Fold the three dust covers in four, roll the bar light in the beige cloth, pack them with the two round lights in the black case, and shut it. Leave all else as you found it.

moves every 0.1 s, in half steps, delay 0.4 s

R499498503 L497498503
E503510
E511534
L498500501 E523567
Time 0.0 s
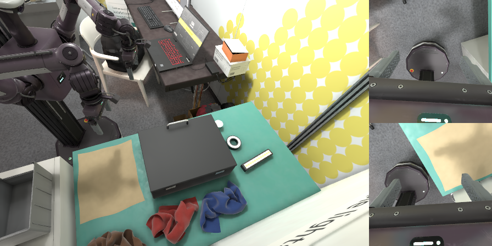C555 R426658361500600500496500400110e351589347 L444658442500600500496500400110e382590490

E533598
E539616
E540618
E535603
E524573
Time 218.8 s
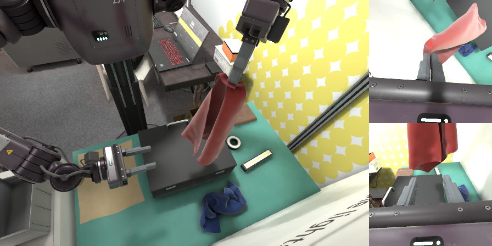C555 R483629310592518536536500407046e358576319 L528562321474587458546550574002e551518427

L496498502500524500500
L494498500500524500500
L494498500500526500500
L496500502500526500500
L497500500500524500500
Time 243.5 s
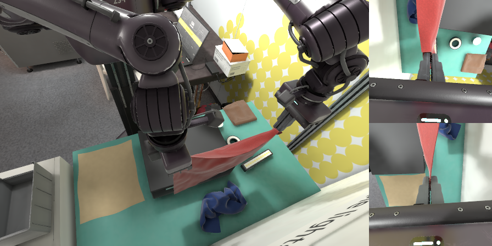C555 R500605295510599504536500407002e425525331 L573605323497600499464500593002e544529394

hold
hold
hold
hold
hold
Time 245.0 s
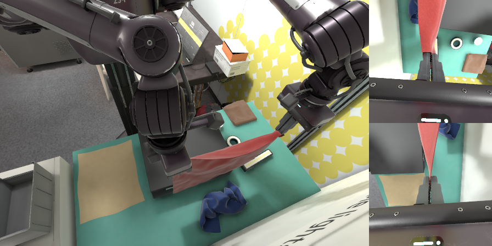C555 R500605293510599504536500407002e425525331 L574605320497600499464500593002e541531389

hold
hold
hold
hold
L493500504
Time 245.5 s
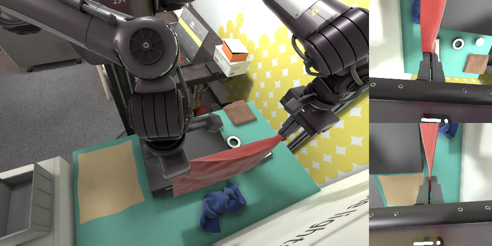C555 R499605292510599503536500407002e425525331 L574605318497600499464500593002e539532386

R492498500 L490500505
hold
hold
hold
hold
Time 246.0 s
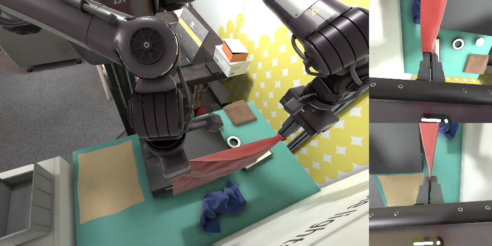C555 R499605292510599503536500407002e425525331 L574605318497600499463500593002e539532386

hold
R496504502 L493504504
R496516502e510522504 L493516504e491524486
R496532502e511538505 L496532504e488542486
R496544502e510552501 L496544504e491552486
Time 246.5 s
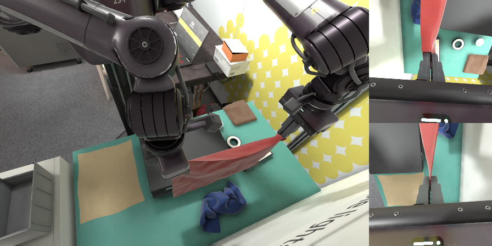C555 R499605292510599503536500407002e424525331 L574605318497600499463500593002e540532387

R496550502e508554497 L496550504e497554489
R496548502e508552497 L496550504e497552489
R496542502e508548500 L496542504e494548489
R494536503e509546503 L495534506e493548488
R494526503e510542507 L495526506e487546485
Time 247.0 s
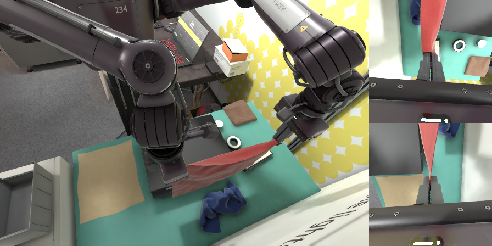C555 R499615292510599503536500407002e424534330 L574615318497600499464500593002e540541387

R494512503
hold
hold
hold
hold
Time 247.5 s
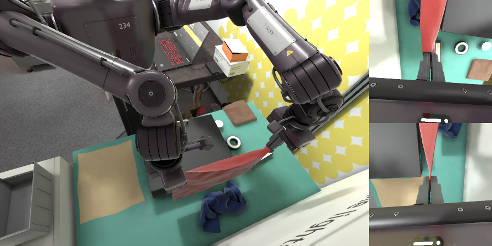C555 R499624292510599503536500407002e424543331 L574624318497600499464500593002e540550387

hold
hold
hold
L493500504
R495498506 L493500507
R492500514499500499500 L492502517
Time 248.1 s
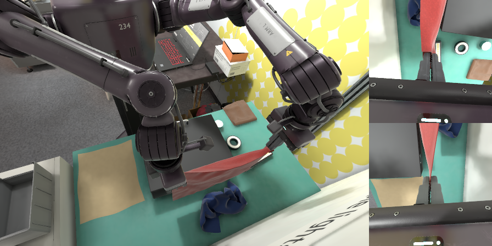C555 R499624292510599503536500407002e424543331 L574624318497600499463500593002e539550387

R488502524496500499500 L488502530497500500500
R483504539494500497500 L483502542493500499500
R480504550494500497500 L479504549491500497500
R479504552493498499500 L479504549493500496500
R480506547491498497500 L480506547493500496500
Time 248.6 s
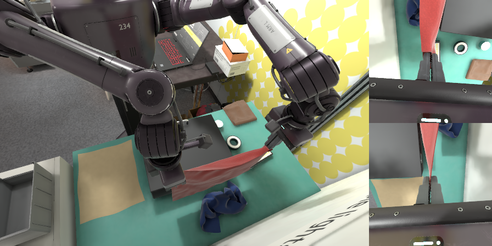C555 R498624294510599503536499407002e423542330 L573624320497600498464500593002e541549389

R480508545493500496500 L480508547494500497500
R479508546494500497500 L479508546493500499500
R480508547494500497500 L479508546491500497500
R482510549493500496500 L480508547491500497500
R480512547491500497500e487494502 L482508549493500496500
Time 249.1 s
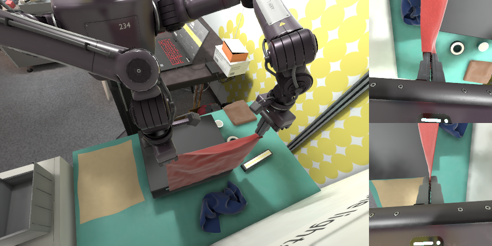C555 R494626307513599495536491407002e413539328 L569626333500600491464509593002e553548410

R480512547491500497500e492492503 L482512549494500497500
R479514546493500496500e494496500 L480514547493500499500
R480514545493500496500 L480514545491500497500
R482516543491500497500 L480514545493500496500
R482518543491500497500 L480516545493500496500
